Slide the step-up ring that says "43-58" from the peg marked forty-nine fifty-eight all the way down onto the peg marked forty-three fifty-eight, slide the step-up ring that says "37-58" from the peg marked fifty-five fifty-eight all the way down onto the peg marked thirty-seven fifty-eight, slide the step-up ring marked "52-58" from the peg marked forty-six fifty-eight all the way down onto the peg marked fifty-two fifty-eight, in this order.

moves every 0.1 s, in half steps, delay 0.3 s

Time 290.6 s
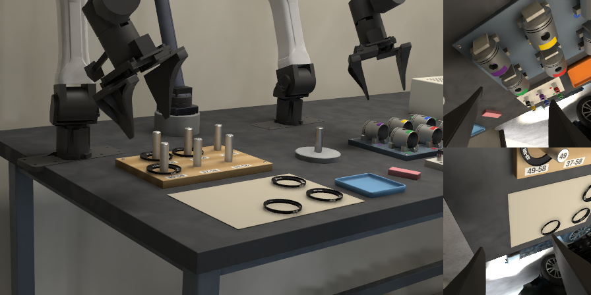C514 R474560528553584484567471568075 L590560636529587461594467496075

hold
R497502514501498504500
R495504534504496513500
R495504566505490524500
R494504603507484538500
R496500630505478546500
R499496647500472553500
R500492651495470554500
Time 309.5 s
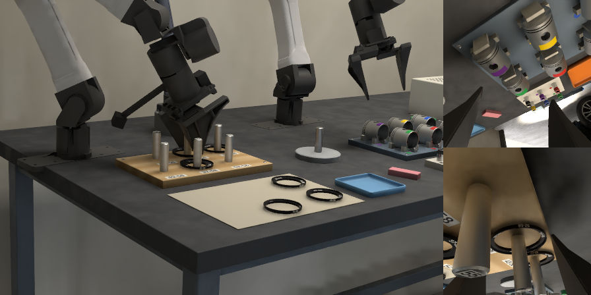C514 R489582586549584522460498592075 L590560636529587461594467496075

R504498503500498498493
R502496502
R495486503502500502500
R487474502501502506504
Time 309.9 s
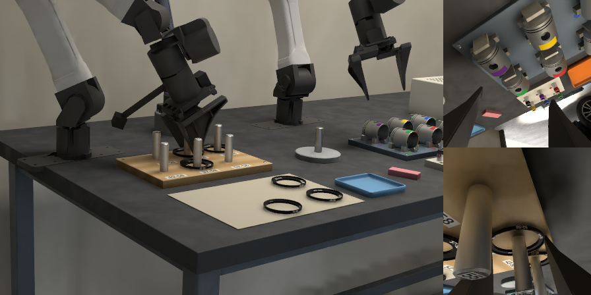C514 R489582586549584523461498592059 L590560636529587461594467496075

R483456503502502509500
R477446504502502511500
R476438505
R483436505500502510500
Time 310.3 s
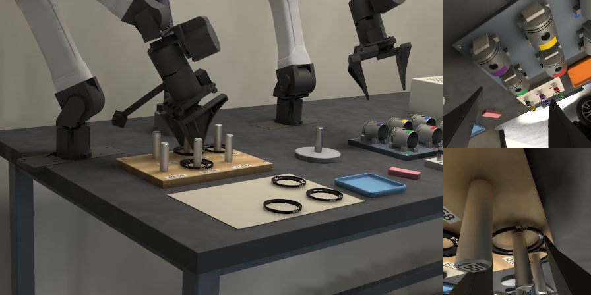C514 R489580586549584523460499592059 L590560636529587461594467496075

R505442495501500506500
R533452480500500502500
R567468462500500498500
R593480453499500496500
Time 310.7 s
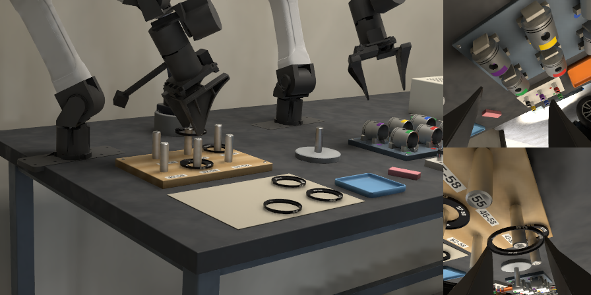C514 R490570587550584523460498592059 L590560636529587461594467496075

R597492452499500494500
R588500459499500494500
R563510470499500494500
R540516482501500496500
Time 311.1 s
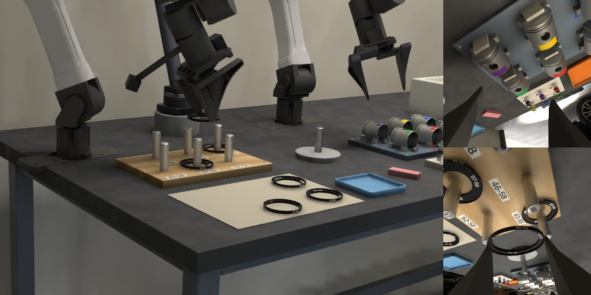C514 R497565582549585521463498593059 L590560636529587461594467496075

R522514492
hold
hold
hold
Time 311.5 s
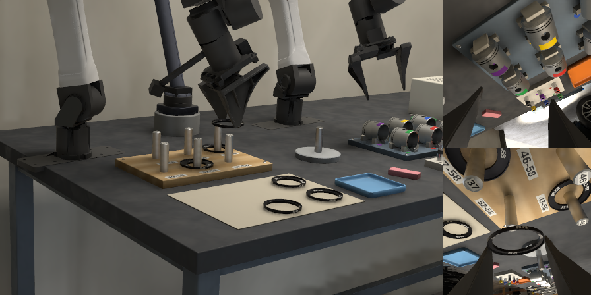C514 R507566576550584520464499593059 L590560636529587461594467496075

R510514500501498496500
R513528498499498494500
R515548499
R516558499
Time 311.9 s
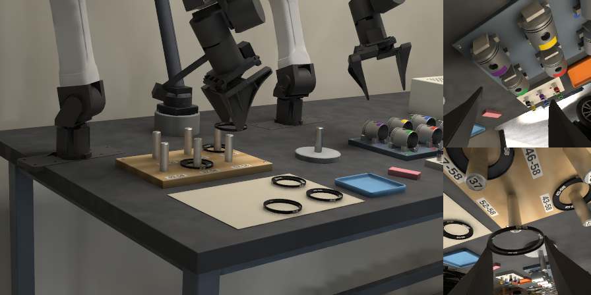C514 R508567576550584520464499593059 L590560636529587461594467496075

R516560499500500492500
R515556499500500492500
R513542498499500494500
R513530498501500494500
